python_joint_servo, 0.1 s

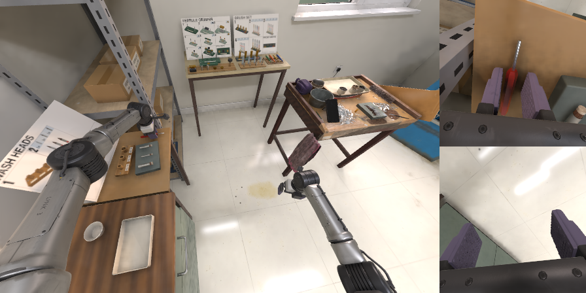R joints 34 28 -39 74 41 -89 24, 555 -278 682, 0 0 -100, 0 -100 0, 94. L joints 74 39 -87 37 87 -73 116, 662 496 816, 5 3 -100, -88 -47 -6, 28. Torso joints 294. Base. Camera 231 17 1433, 57 13 -81, 23 -97 0
right.servo_j([0.592, 0.486, -0.678, 1.298, 0.709, -1.558, 0.421])
right.gripper.move(0.094)
left.servo_j([1.297, 0.683, -1.523, 0.642, 1.520, -1.272, 2.021])
left.gripper.move(0.028)
torso.move(0.294)
base.move(0.000, 0.000, 0.000)

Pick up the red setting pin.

left.servo_j([1.286, 0.677, -1.520, 0.629, 1.518, -1.262, 2.014])
